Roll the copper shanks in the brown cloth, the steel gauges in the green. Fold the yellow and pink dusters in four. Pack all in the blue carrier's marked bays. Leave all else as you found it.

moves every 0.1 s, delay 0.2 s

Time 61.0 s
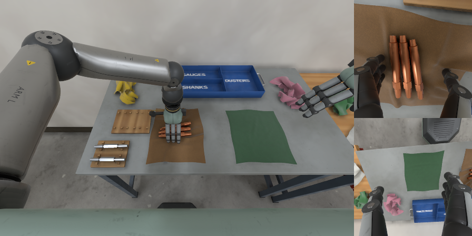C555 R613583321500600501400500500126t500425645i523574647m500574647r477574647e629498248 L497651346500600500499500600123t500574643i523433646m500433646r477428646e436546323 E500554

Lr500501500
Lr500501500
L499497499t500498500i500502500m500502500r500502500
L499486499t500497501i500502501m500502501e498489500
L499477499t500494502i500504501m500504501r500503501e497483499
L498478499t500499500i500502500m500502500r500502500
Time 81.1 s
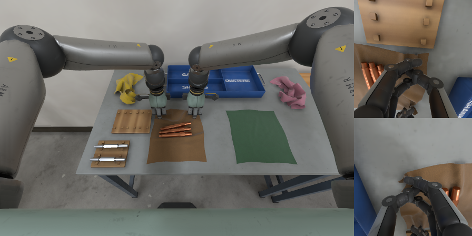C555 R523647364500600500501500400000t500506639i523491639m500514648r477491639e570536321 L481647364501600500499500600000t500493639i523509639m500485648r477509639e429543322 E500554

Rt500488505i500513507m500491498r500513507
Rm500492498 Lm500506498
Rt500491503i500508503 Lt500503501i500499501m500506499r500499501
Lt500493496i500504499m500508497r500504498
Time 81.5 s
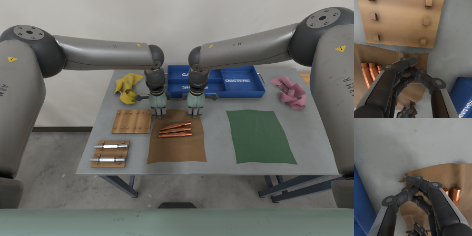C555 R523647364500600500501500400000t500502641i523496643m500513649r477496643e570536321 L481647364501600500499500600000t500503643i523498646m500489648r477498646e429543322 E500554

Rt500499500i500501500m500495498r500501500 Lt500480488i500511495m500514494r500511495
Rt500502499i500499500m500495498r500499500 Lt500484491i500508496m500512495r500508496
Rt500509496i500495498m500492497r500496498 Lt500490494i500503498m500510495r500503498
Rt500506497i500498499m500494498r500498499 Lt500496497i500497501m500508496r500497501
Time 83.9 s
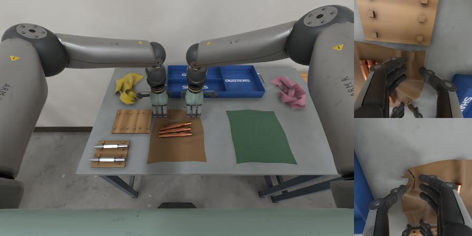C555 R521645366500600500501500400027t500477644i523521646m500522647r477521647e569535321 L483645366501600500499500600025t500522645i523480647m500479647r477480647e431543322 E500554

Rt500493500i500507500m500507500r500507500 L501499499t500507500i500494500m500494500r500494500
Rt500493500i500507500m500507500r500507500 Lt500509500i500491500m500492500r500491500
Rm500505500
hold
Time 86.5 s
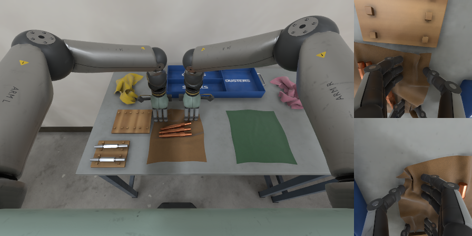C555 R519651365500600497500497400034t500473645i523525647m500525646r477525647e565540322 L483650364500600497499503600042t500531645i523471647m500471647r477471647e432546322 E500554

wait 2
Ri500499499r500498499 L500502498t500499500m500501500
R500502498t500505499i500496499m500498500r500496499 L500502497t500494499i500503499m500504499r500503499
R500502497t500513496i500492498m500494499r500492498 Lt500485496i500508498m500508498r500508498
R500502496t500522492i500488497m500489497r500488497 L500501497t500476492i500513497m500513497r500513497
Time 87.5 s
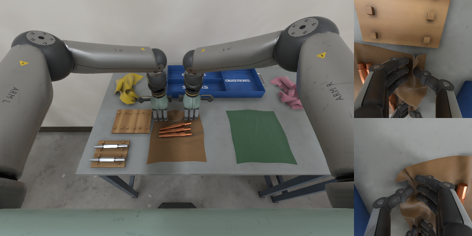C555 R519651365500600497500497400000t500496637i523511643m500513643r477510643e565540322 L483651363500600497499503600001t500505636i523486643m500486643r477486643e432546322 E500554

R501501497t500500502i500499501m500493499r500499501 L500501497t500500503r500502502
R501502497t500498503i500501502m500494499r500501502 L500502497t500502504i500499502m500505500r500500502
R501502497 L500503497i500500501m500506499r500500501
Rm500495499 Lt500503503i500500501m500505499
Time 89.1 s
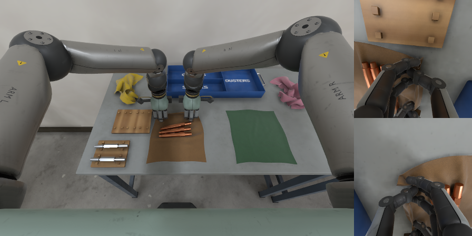C555 R518651363500600496500496400000t500502637i523495640m500515646r477496640e566540323 L483650362500600497499503600000t500496638i523505640m500485647r477504641e431546323 E500554

Rr500496498
Rm500477491 Lt500485490m500525490r500504498
Ri500499499
Rt500514491
Ri500499500
hold
Ri500499500m500476491r500495498
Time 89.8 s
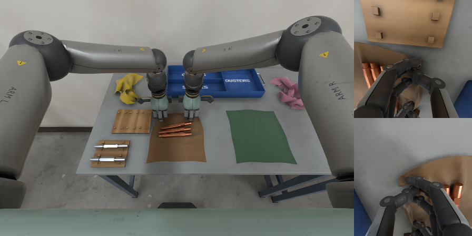C555 R518651363500600496500496400000t500504637i523493639m500516647r477496641e566540323 L483650362500600497499503600000t500496638i523507640m500484648r477504641e431546323 E500554

Li500501500r500505498
hold
Rt500514491i500499500 Lm500526490
R501503498 Li500501499r500505497
R501501498 L499501498t500485489
R501499497m500475490 L499498498t500484489
R502495497t500515490i500499500r500495498 L499495497
R502491496 L499491496m500526489
R502488496i500498499m500474489r500494497 L499488496
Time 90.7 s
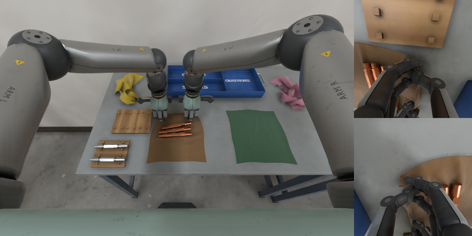C555 R518650362500600496500496400000t500504638i523492640m500516648r477495641e566539322 L483649361500600496499504600000t500496638i523508639m500485649r477505641e430546322 E500554

R502489496t500515489 L498489496i500501500
R502492497 L498492497
R502495498 L498495499r500505497
hold
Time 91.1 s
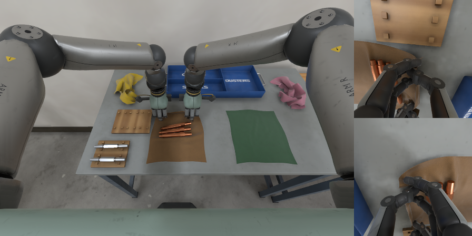C555 R519646361500600497500497400000t500504638i523491639m500516648r477495642e568536322 L483645360500600497500503600000t500496638i523508639m500485649r477504641e429543322 E500554

L499499499
hold
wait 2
R501498498501500500500 L498499497
R501497497 L499497496501500500500
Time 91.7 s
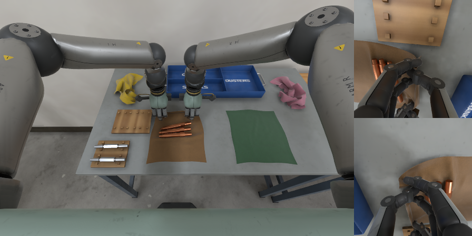C555 R519645361500600496500496400000t500504638i523490639m500516648r477495642e569536321 L483644360500600497500503600000t500496638i523509639m500485649r477504641e428542322 E500554

R501496495503501500500 L499495493503500500500
R501495493504501500500 L499494491503500501500
R501494493504500500500 L499493489504499501500
R501494493504500500500 L500493489504500500500
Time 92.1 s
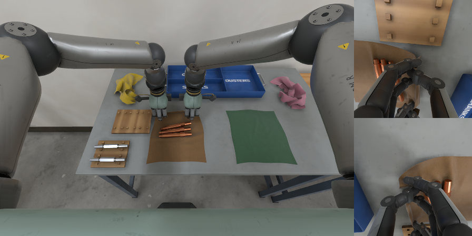C555 R519644360500600499500499400000t500504638i523490639m500516648r477495642e570535321 L483643358500600499500501600000t500496638i523509639m500485649r477504641e427541321 E500554

R501494492504500500500 L500495490504500500500
R501495491504500500500 L499496490504499500500
R501497490504501500500 L499497489504500500500m500527488
R501497489504501500500 L499498489504500500500
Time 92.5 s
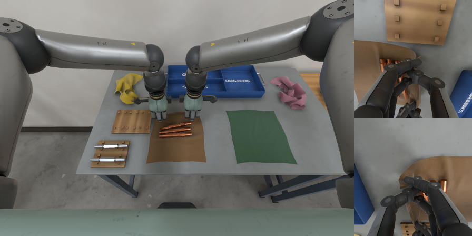C555 R519642357500600505500505400000t500504638i523490639m500516649r477495642e574532320 L483641355500600505500495600000t500495638i523509639m500485649r477504641e423540320 E500554

R501496488505500500500 L499498488504500500500
R501497488505500500500 L500498488504500500500
R502497489504500500500 L500498489504500500500
R502498490504500500500 L499499491504499500500
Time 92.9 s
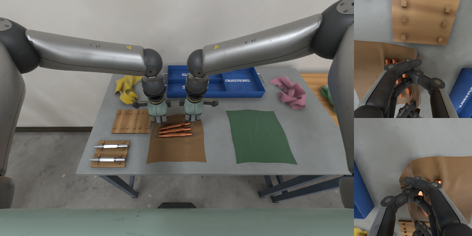C555 R519641353500599511500511401000t500504638i523490639m500516649r477495642e577530319 L483640350500599511500489599000t500495638i523509639m500485649r477504641e420539319 E500554

R501498492503500499500 L499499493503499501500
R501499494502500499500 L499499495502500501500
hold
R501500498 L499500498
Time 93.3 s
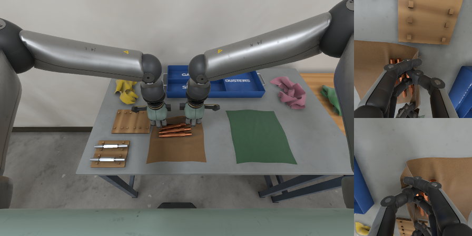C555 R519640349500599517500517401000t500504638i523490639m500516649r477495642e578529319 L483639347500599517499483599000t500495638i523509639m500485649r477504641e419538319 E500554

hold
hold
R501499498 L499500498
R501499496 L499500497
R501500494 L499500495
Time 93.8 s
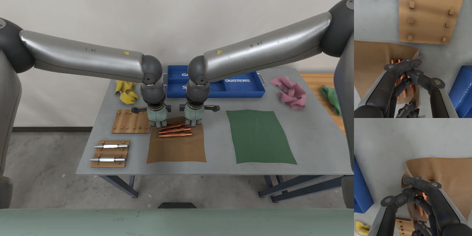C555 R519640348500598518501518402000t500504638i523490639m500516649r477495642e578529319 L483639346500598517500483598000t500495638i523509639m500485649r477504641e419538319 E500554

R501500493501501500500 L499500493501500500500
R501500491 L500500492
R500500489501500500500 L500500491501499500500
R500500488501500500500e499499500 L500500490
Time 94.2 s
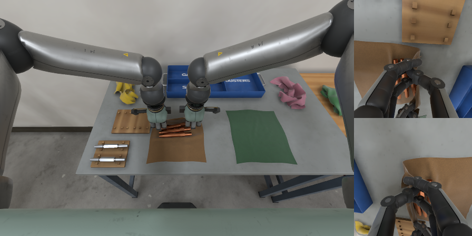C555 R519640346500598518500518402000t500504638i523490639m500516649r477495642e579529319 L483640345500598518500482598000t500495638i523509639m500485649r477504641e418538319 E500554

R501500488501500500500e500499500 L500501489501500500500
R500500489e501499500 L500501489502500500500
R500501488501500500500r500494497 L500501488t500484489
R500501489 L500501489
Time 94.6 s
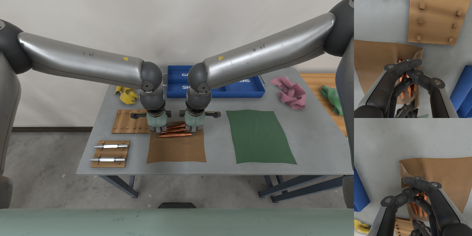C555 R519640342500598520500520402000t500504638i523490639m500516649r477495642e579529319 L483640341500598520500480598000t500495638i523509639m500485649r477504641e418539319 E500554

R500500489 L500501490
R500500489 L500501491r500506497
R501502489 L500502490e500498500
R501503489 L500502489
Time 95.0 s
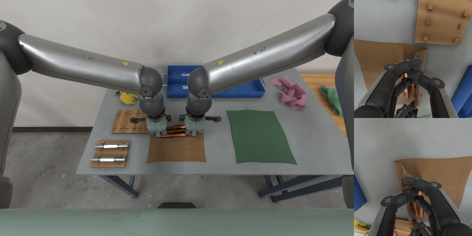C555 R518641337500598521500521402000t500504638i523490639m500516649r477495642e579529319 L483641337500598521499479598000t500495638i523509639m500484649r477504641e418539319 E500554

R501503489 L500503489
R500503489 L500503489
R500503489 L499503490
R500503490 L499503491
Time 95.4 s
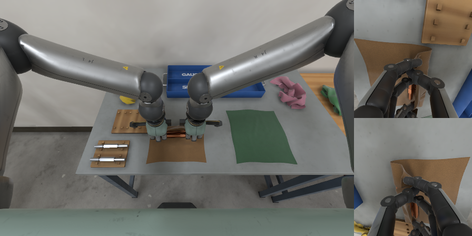C555 R519642333500598520500520402000t500504638i523490639m500516649r477495642e578529319 L483642332500598521499479598000t500495638i523509639m500484649r477504642e419539319 E500554

R500503491 L500503491
R501502494 L500502493
R501501496 L500501496
L500500497
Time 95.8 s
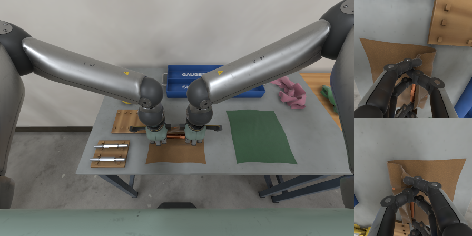C555 R518644329500598520500520402000t500504638i523490639m500516649r477495642e578531319 L483644329500598521499479598000t500495638i523509639m500484649r477505642e419540319 E500554

hold
R500499498
hold
hold
R501500498 L500500498
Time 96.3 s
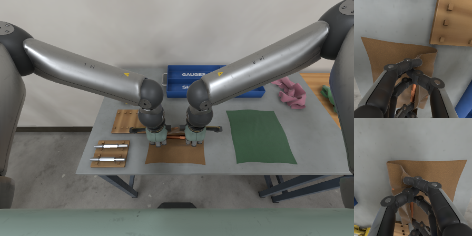C555 R518644329500598520500520402000t500504638i523490639m500516649r477495642e578531319 L483644328500598520499480598000t500495638i523509639m500484649r477505642e419540320 E500554

R501501497 L500501497
R500501495499500501500 L500501496499500500500
R500502494 L500502494498500500500
R500503493498500500500t500516489 L500503493498500500500
R500504492498500500500 L500503492498500500500
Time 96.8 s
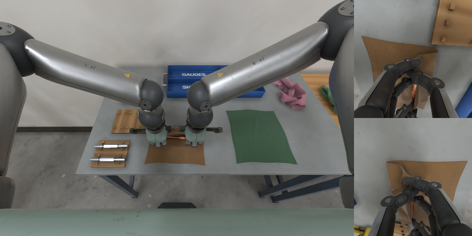C555 R518645328500598520500520402000t500504638i523490639m500516649r477495642e578531319 L483645328500598520499480598000t500495638i523509639m500484649r477505642e419541320 E500554

R500504492498500500500e498502501 L500503492498500500500
R500504492498500500500m500473489r500494497 L500504492498500500500
R500503493498500500500 L500504492498500500500
R501503494498500500500 L500503494
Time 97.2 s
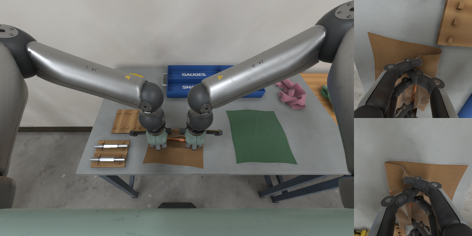C555 R518647325500599517500517401000t500505638i523490639m500516649r477494642e577533320 L483646325500599517499483599000t500495638i523509639m500484649r477505641e419542320 E500554

R501502496i500499500 L500501495499500500500
R500501497 L500500496
Rt500514490i500500501m500474489r500495497 L500500498
Rt500512492i500502501m500475490r500497498
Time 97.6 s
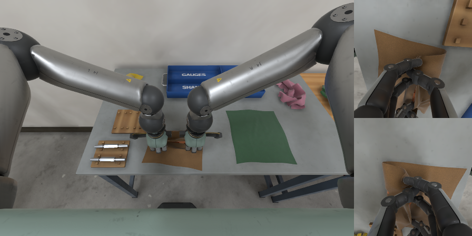C555 R518648323499599515500515401000t500505638i523490639m500516649r477494642e577534320 L483648323500599515500485599000t500495638i523509639m500484649r477505641e420544320 E500554

Rt500513492r500496498 Lm500528488
R501500499t500514491i500501500
Rt500515490i500499500m500474489
Rt500514490i500499500 Lt500484488
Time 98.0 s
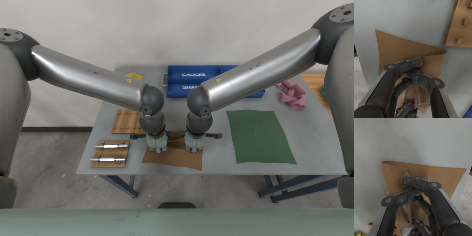C555 R518649323500599515500515401000t500504639i523491640m500516649r477494642e577534320 L483648322500599514500486599000t500495638i523509639m500484649r477505641e420544320 E500554

hold
Rt500509494i500503502m500477491r500499499 Lt500489492i500497502m500524490r500502499
Rt500497501i500512504m500486494r500508502 Lt500502501i500489505m500515494r500493503
Rt500486505i500518506m500493497r500515504 Lt500514506i500483507m500507497r500486505
R500499498t500484506i500517505m500494497r500515504 Lt500517507i500484506m500505498r500485505
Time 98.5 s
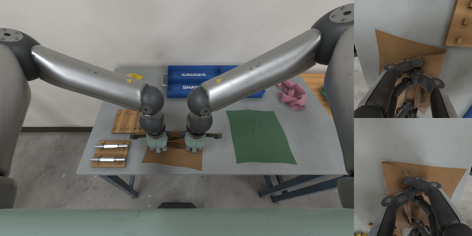C555 R518649323500599515500515401000t500504639i523491640m500516649r477494642e577534320 L483648322500599514500486599000t500495639i523508639m500484649r477505641e420544320 E500554

Rt500482506r500511503 Lt500519507m500506497r500489503
Rt500486504m500496497r500505501 Lt500515504m500505497r500495501
Rt500489503m500499499 Lt500506501m500501499
Rt500491502i500502500m500502500r500502500 Lt500503500m500499500
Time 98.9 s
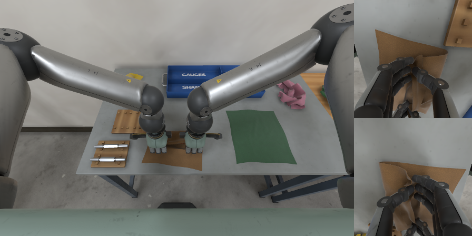C555 R518649322500599514500514401002t500492644i523509646m500511647r477509646e577534320 L483648322500599514500486599002t500509644i523492646m500489647r477491646e420544320 E500554

L501500499t500502500i500498500m500497501r500499500
R500500499t500494501i500503500m500503501r500502500 L501500498r500498500
R500500498t500496500 L500499497t500503500i500497500m500497500r500497500
R500500497i500503500m500503500r500503500 L500499496t500502500i500498500m500498500r500498500
